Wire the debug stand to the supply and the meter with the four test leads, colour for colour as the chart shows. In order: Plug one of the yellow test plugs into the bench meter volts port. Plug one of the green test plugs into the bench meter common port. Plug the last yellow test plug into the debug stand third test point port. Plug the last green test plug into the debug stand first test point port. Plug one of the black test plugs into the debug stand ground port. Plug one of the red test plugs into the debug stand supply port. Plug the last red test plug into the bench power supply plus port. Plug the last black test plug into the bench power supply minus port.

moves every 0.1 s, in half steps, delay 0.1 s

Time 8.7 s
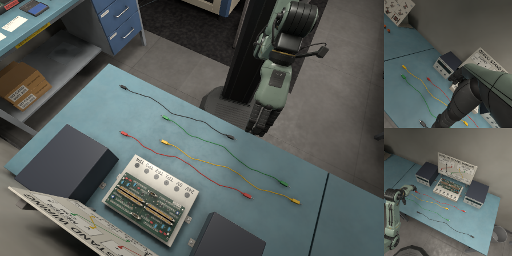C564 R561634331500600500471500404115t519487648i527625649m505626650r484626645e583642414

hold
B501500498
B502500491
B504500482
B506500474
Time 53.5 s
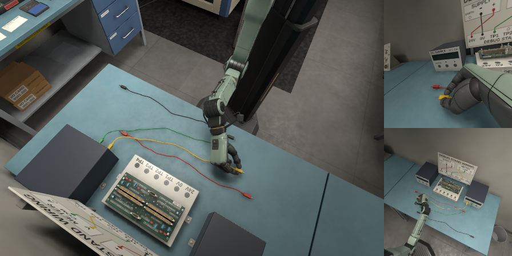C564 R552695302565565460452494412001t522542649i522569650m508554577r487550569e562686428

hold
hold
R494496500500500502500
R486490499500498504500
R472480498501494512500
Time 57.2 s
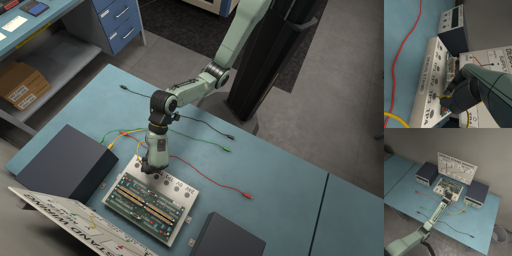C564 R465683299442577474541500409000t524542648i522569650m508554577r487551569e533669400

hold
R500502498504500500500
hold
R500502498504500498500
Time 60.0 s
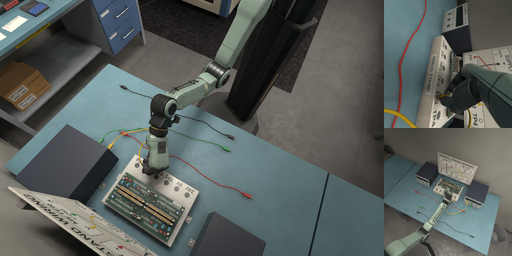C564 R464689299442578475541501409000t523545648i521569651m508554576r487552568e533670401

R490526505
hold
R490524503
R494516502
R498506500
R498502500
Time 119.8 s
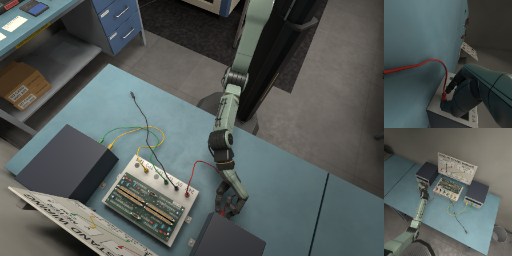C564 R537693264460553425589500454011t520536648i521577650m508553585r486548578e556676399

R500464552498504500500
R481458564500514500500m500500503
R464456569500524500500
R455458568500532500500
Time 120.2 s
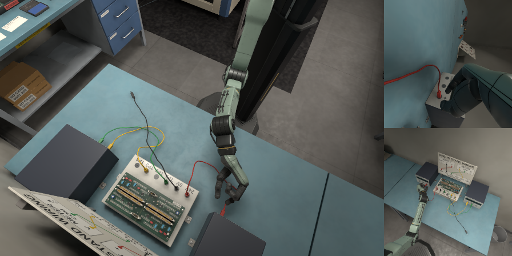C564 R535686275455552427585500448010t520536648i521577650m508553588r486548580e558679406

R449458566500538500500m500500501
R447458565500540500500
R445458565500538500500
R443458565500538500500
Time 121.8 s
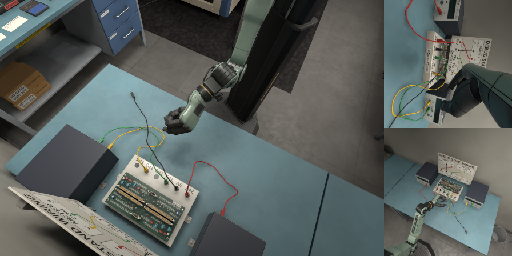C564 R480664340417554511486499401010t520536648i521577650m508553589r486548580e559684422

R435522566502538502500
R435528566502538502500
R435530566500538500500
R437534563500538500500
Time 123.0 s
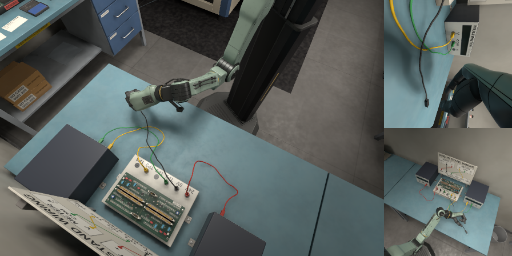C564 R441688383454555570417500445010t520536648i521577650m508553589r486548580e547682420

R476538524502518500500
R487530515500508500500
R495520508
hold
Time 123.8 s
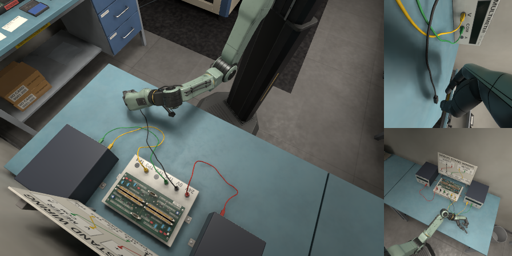C564 R438695387460554574412500452010t520536648i521577650m508553589r486548580e546681420

R488522521500502500500
R488528521
R489528517
R493524515
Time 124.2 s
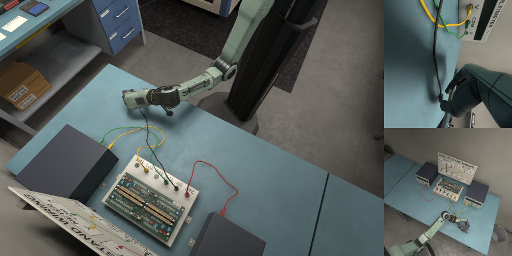C564 R435701392461554574412500453010t520536648i521577650m508553589r486548580e546682422

R497516508
R498510504
hold
R500508502500500498500
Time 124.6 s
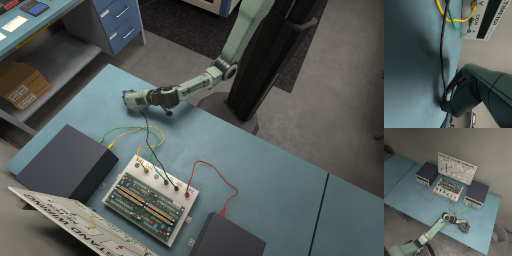C564 R434703393460554574412499453010t519536648i521577650m508553589r486548580e546682423

Rt500501500i500499500
Rt500504500i500496500
hold
Rt500504500i501495500
Rt500503501i501494500
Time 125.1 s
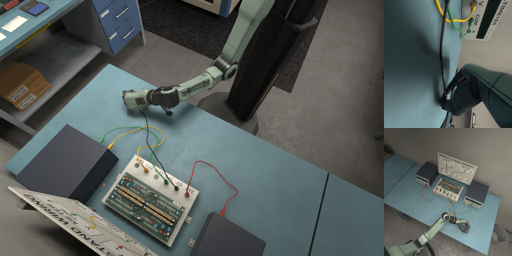C564 R434703393460554574412499453006t519539648i521575651m508553589r486548580e546682423

R500508504t500503500i501493499
Rt500504500i501492499
Rt500505500i501491499
hold
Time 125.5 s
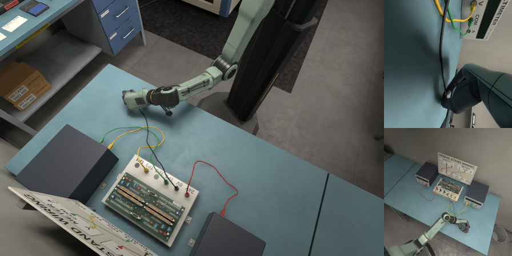C564 R434703393460554574412499453000t520543649i521572651m508553589r486548580e546682423

Rt500501499i501494498
Rt501506497i502490496m500500499r500500498
Rt501511496i502485495m500500496r500500496
R502508502t501512496i503484495
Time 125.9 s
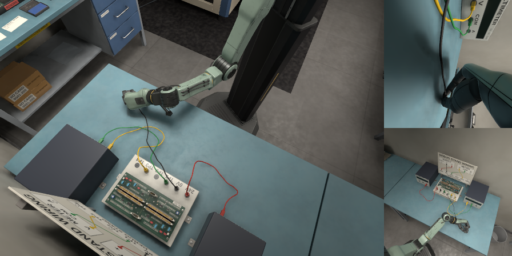C564 R434703393460554574412499453000t520544648i521572651m508553589r486548579e546682423

R502504502m500500496r500500496
R502500502m500500496r500500497
R502490502m500500496r500500497
R502480502m500500496r500501497
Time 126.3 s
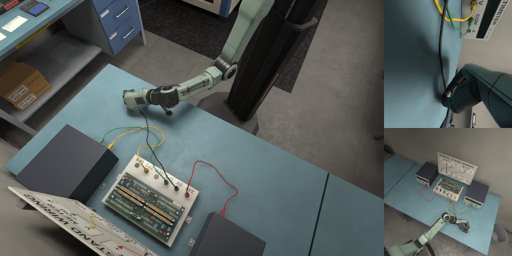C564 R434703393460554574412500453000t519545648i522570651m508553583r486548574e546682423

R500470500t501507498i501489497m500500496r500501497
R500468500t501504499i500493498r500501497
R500474500t501505499m500501497r500501498
R500486500m500500499r500502499
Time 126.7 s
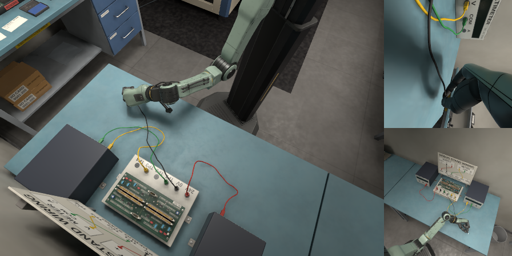C564 R435696393460555574412500453000t519543648i521570651m508553579r486549570e546682423

R498494498
hold
hold
hold
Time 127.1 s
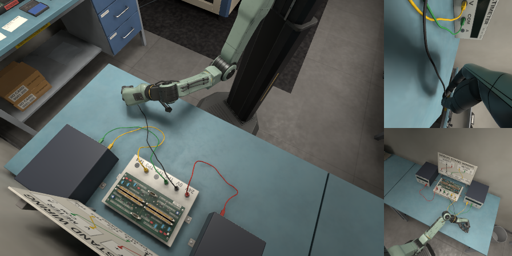C564 R434695393460554574412500453000t519543649i521570651m508553578r486551570e545682422

R509494493
R519488484500496500500
R534478469502486500500
R548470456502478500500
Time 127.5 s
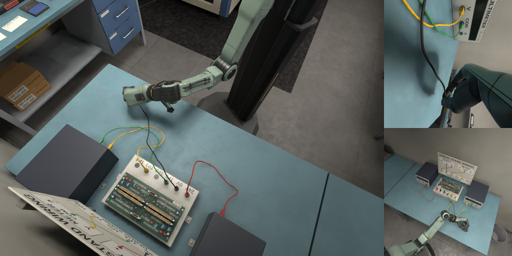C564 R438692389457554572414500448000t519543649i521570651m508553578r486551570e547682422

R562462445502472500500
R567456438504468500500t502508498i501493498
R569456436504466500500t502509497i501491497m500500499r500500499
R569456436502466500500t502511497i502490497
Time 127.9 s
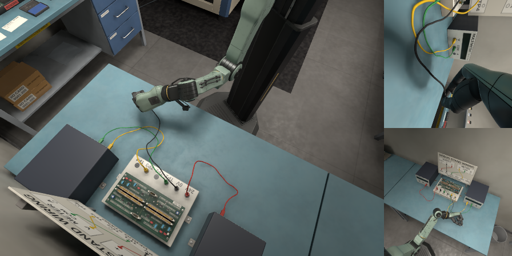C564 R450684377443553563427501432000t520543649i521570651m508553578r486551570e553684424

R569456436502466500500t502512496i502489496m500501498r500500498
R569454436504466500500t502513496i502487496
R569454436504466498500
R569456434502466498500
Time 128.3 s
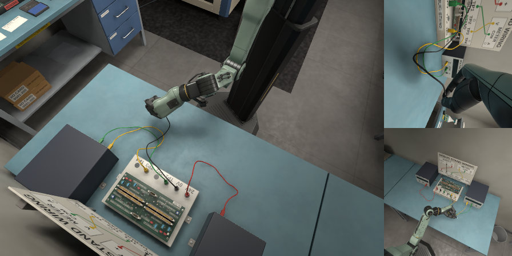C564 R465674362428551547447503415000t520544648i521570651m508554576r486551568e558685425

R569458434502468500500i502487495
R571462434504468500500r500501500
R573468432504466498500
R572474430502464498500
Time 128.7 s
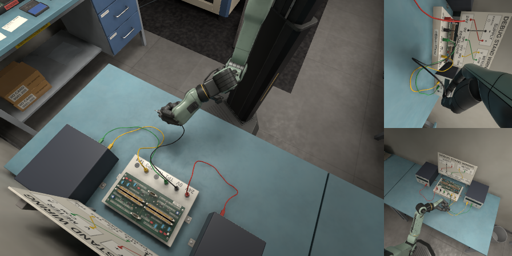C564 R483665345418551526474506404000t520544648i521570650m508554576r486552567e561684421

R572482430502466500500
R572490430502466500500
R572498430502466500500
R572504428502466498500
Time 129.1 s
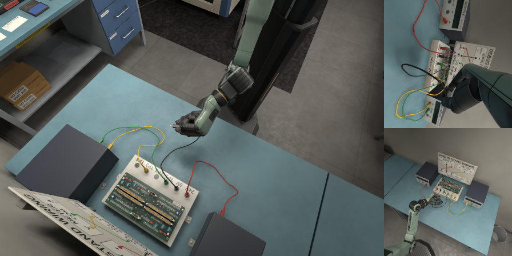C564 R499662329413550505499508400000t520544648i521570650m508554576r486552567e563684418

R572512428504464498500
R572520430504464500500
R570528430502464500500
R569534432502464498500
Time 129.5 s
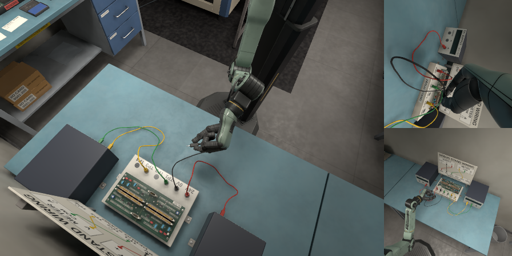C564 R515666312415550483525510404000t520544648i521570650m508554576r486552567e565683416

R567540434502464498500
R565544434502464498500
R565544434502464498500
R565544432502464500500
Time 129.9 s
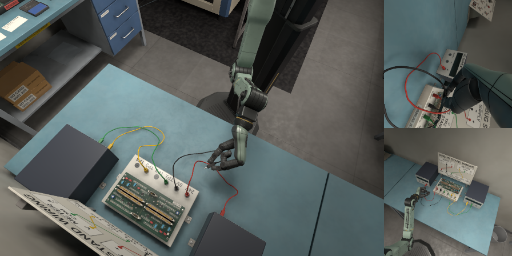C564 R530675297423551463549512414000t520544648i521570650m508554576r486552567e566683415

R562544431502464500500
R560544431502464498500
R558544429502464498500
R554542427502464498500
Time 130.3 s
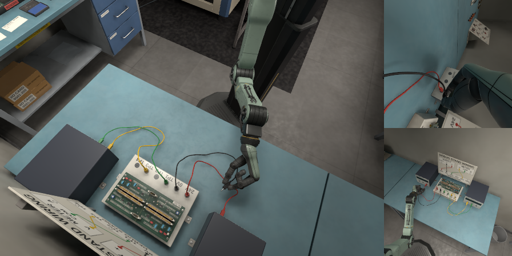C564 R544685281434552445570514430000t520544648i521570650m508554576r486552567e567681409

R544542428504464498500
R530538431502466498500
R509528441500474498500
R494520452500482498500
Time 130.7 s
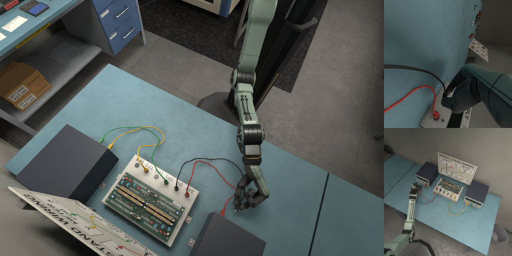C564 R552692267448553434583515447000t520544648i521570650m508554576r486552567e565678402

R489512467
R488506481
R493502493t502511497i501489497
R498502498502498500500t502507498i501493498
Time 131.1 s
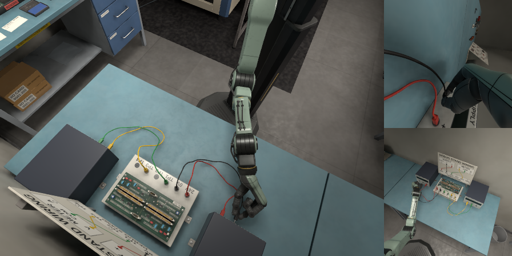C564 R550694260452554431586515451000t520544648i521570650m508554576r486552567e563674395

Rt502506498i501494498m500500501r500499501
R498500500500500500500i501494498
R500498500m500499502r500499502
R500498498
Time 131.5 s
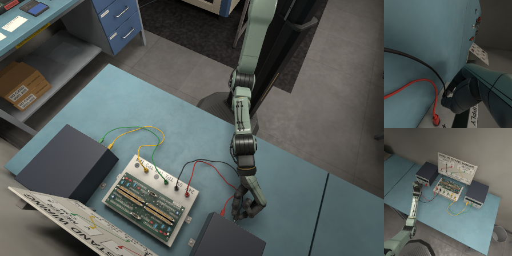C564 R550694260452554431586515452000t521543648i521570650m508554577r486551569e563674395

R498498496498502500500
R496500494
R495500492
R495498490
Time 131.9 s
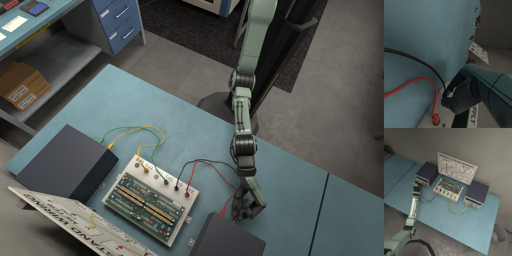C564 R549694259451553431586515451000t521543648i521570651m508553578r486551570e563674394

R495500492
R496500494
R496500494
R496500494t500507498i501492498
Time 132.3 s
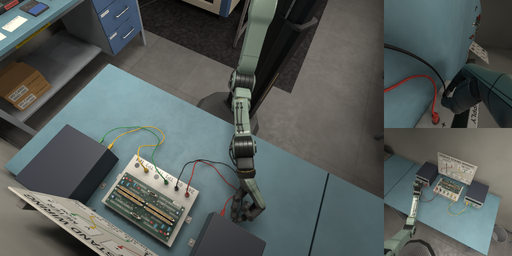C564 R549694258452554431586515451000t521544648i521570650m508553578r486551570e562673392

Rt500508498i501491498m500500499r500500499
Rt500510497i501490497m500501499
Rt501511497i502488497m500501498r500501498
Rt501515495i503484495m500500499r500500499
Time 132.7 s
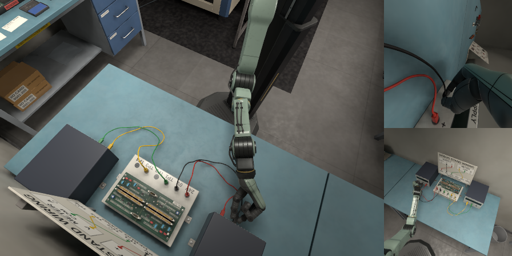C564 R549694258452554431586515451000t521544648i521570651m508554577r486551568e562673392

R496500494t502524491i504475490m500500501
R493500491t503529488i505470487m500500501
R489500487t503530487i506470486m500500499
R489500487m500500499r500501500
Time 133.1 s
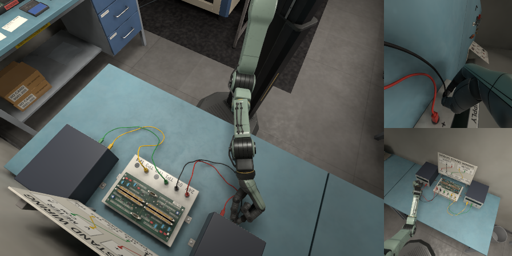C564 R548694257452554431586515451000t520545648i521569651m508554577r486551568e562672392

R487498483
R482500479
R482502479t502528488i506469486
R485502483
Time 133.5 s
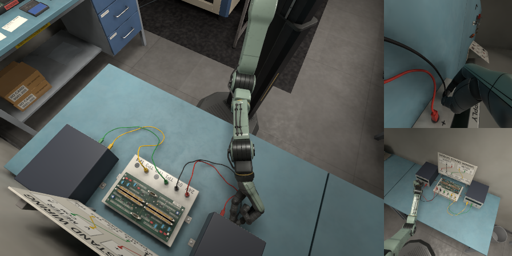C564 R547694255452554431586515452000t521545648i522569650m508554576r486552568e561671390

hold
hold
R491500491
R496500496
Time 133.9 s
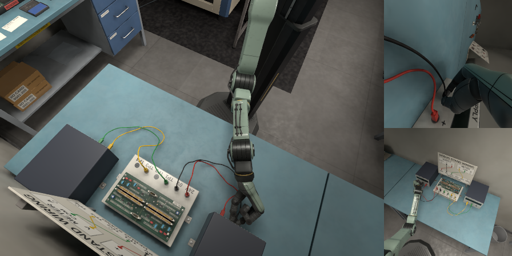C564 R547694255452554431586515452000t521544648i522569650m508554576r486552568e561671390

R498500500
R500500502t502522492i504476491
Rt501507498i501492498
Rt501500500i500500499
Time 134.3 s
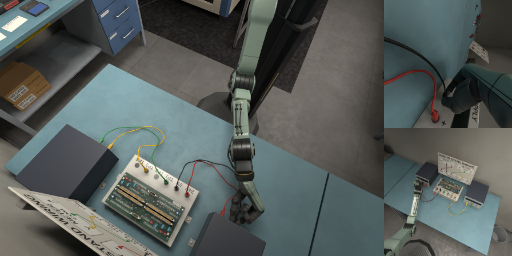C564 R548694256452553431586515451000t520544648i521570651m508554576r486552568e561672391

Rt501499500i500500499
Ri500500499
Rt500499500i500500499
Rt501497500i500502500
Rt500493500i499506500m500499503r500499503
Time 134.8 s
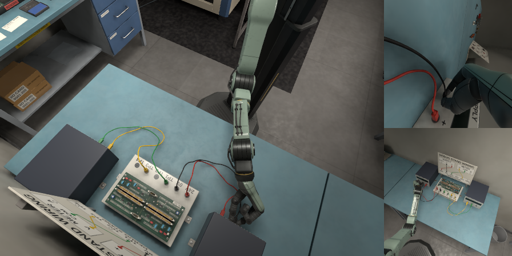C564 R547694256451553431586515451002t520542648i521572650m508554576r486552568e562672391

Ri499507500m500497505r500499506
Rt499496500i500504500m500499508r500499506
R502498502i500501500r500499506
R507494509i500499500m500500504r500498505
